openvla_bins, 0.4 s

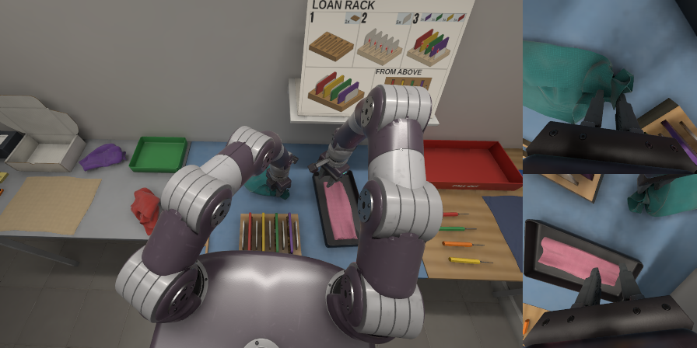R 240 21 857, 0 53 84, -58 -69 43, 34. L 64 69 947, 0 53 85, 58 69 -43, 24. Base. Head 5 57. Camera 1676, 0 -54 -84

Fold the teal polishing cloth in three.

128 128 128 128 128 128 93 130 130 126 128 128 128 66 128 128 128 128 128
